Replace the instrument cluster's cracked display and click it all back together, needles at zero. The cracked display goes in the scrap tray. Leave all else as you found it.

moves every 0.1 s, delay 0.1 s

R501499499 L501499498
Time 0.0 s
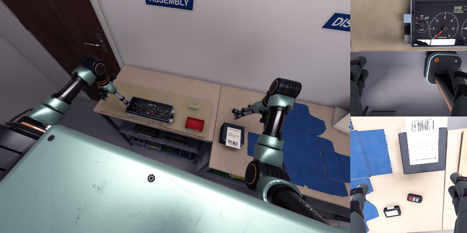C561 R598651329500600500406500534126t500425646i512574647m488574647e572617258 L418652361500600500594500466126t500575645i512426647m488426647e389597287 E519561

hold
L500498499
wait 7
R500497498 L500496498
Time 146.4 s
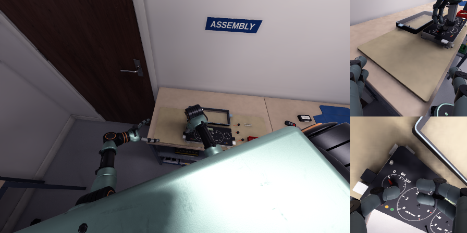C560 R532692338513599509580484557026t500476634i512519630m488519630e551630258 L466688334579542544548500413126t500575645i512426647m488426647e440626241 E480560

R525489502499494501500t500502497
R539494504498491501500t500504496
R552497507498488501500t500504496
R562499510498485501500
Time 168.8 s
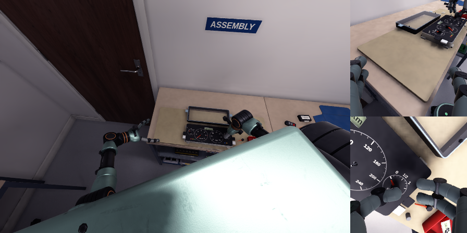C560 R586695332512599510575484564019t500482626i512519631m488518631e608610257 L466688335579542544548500413126t500575645i512426647m488426647e440626242 E480560

R502508500t500496505
Rt500495506
Rt500494507
Rt500493508
R503505500t500493509
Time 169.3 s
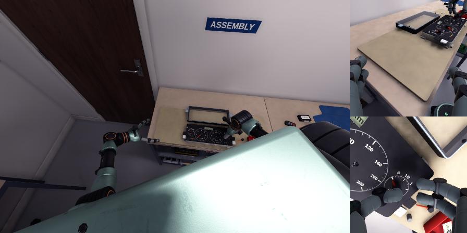C560 R586696332512599510575485564019t500483625i512519631m488518631e608610258 L466688335579542544548500413126t500575645i512426647m488426647e440626242 E480560

R503499500t500492509
R503492500t500491509
R505489498500497499500
R509488495499492500500
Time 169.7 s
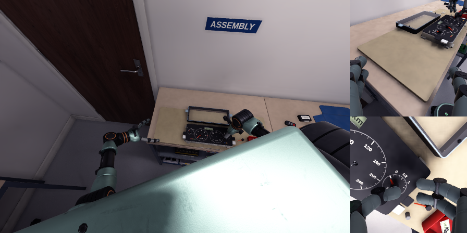C560 R586693331512599510575485564025t500477634i512519631m488518631e611607257 L465688334579542544548500413126t500575645i512426647m488426647e440626241 E480560

R518489491498484501500t500502497
R528492488496476502500t500505495
R534498488496471502500t500505495
R535503489496470503500
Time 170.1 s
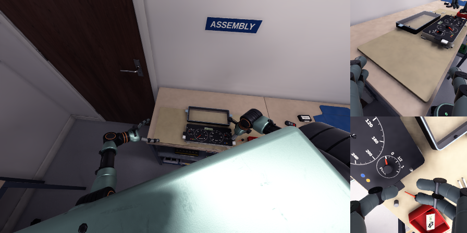C560 R596690328508599508554489583024t500478631i512519631m488518631e624590262 L466688334579542544548500413126t500575645i512426647m488426647e440626241 E480560

R530508490497474503500
R523512492498479502500
R513515494499487501500
R505516496
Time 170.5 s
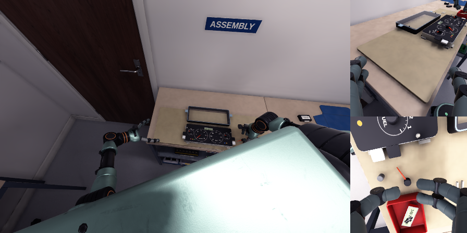C560 R608695324501600506522494597022t500480630i512519631m488519631e626585262 L465688334579542544548500413126t500575645i512426647m488426647e439626241 E480560

R501513498
R499509499
R499504499
hold
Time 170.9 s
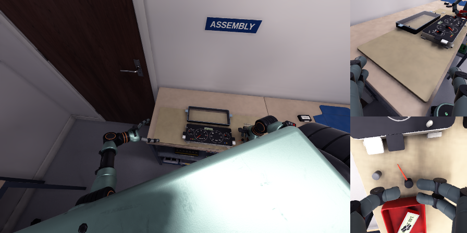C560 R608700324501600506520494598022t500480630i512519631m488518631e623592260 L465688334579542544548500413126t500575645i512426647m488426647e439626241 E480560

R500499499
R500499499500499500500
hold
hold
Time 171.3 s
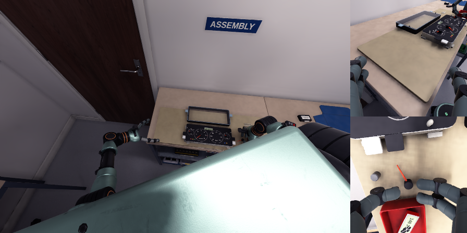C560 R608700324501600506519494598022t500480630i512519631m488518631e623592260 L465688334579542544548500413126t500575645i512426647m488426647e439626241 E480560

R499504498t500504500i500496500m500496500
R499509498499501500500i500495500m500495500
R499509499t500504500i500495500m500495500
R499507499t500504500i500495500m500495500
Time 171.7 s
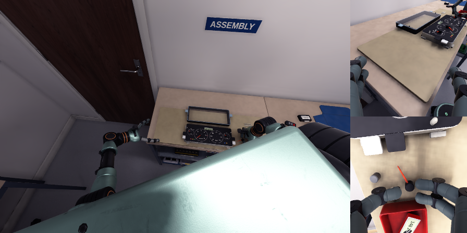C560 R608703324501600505520495598015t500483630i512516631m488515631e620596259 L465688334579542544548500413126t500575645i512426647m488426647e439626241 E480560

R499504499i500495500m500495500
R499502499t500503500i500495500m500495500
Rt500504500i500495500m500495500
Rt500499500i500495500m500499500
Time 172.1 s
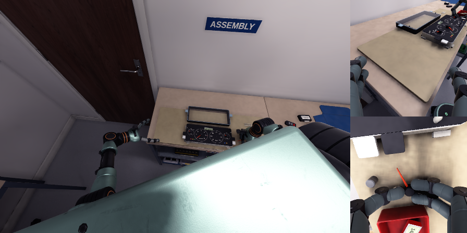C560 R608705324501600505520495598007t500486630i512510631m488510631e619598259 L465688334579542544548500413126t500575645i512426647m488426647e439626241 E480560

Rt500501499i500499499m500499499
Rt500502498i500499498m500498498
Ri500500499
Rm500499499
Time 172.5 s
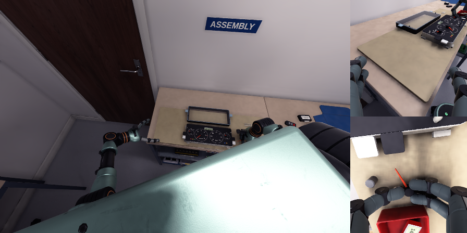C560 R608705324501600505520495598006t500486630i512509630m488509631e619598259 L465688334579542544548500413126t500575645i512426647m488426647e439626241 E480560

R500498499t500501499
R500493499
R499488499
R499482499
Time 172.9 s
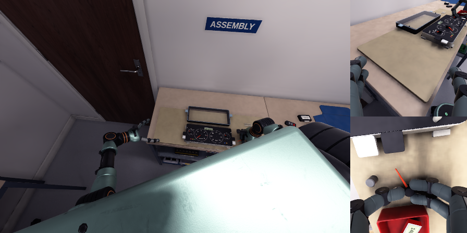C560 R608703324501600505520495598006t500486629i512509631m488509630e621595259 L465688334579542544548500413126t500575645i512426647m488426647e439626241 E480560

R498477499
R491476499500498500500
R482478500500495500500t500502499i500498499m500498499
R468484501500491500500
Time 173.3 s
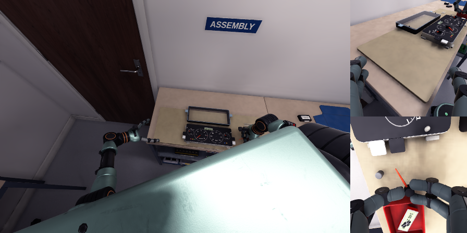C560 R606694324501600505517495598006t500486629i512509631m488509630e626585263 L465688334579542544548500413126t500575645i512426647m488426647e439626241 E480560

R455490502500488500500
R446495503500486500500
R441498504500484500500
R445499504500485500500t500503499
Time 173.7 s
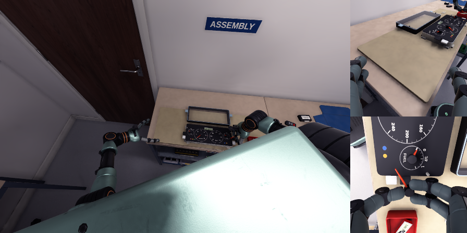C560 R586691325500600505499495600006t500486629i512509630m488509630e616601258 L465688334579542544548500413126t500575645i512426647m488426647e439626241 E480560

R449499503500486500500
R462502502500490500500
R477504501500494500500
R490507499
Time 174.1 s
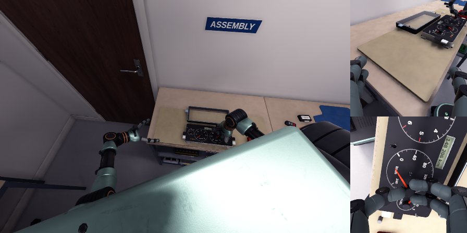C560 R567692327499600505481495598005t500487629i512509630m488509630e600616254 L466688334579542544548500413126t500575645i512426647m488426647e440626241 E480560

R498508499
hold
R500501499
hold
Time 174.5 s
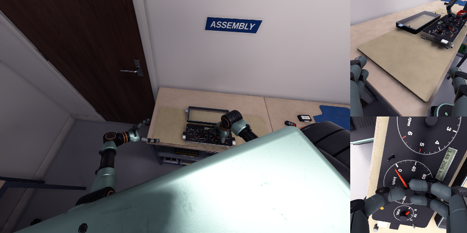C560 R565694327499600505479495598005t500487629i512509630m488509630e598617254 L465688334579542544548500413126t500575645i512426647m488426647e440626241 E480560

hold
hold
R500500498
R500502498501501500500
R500503498
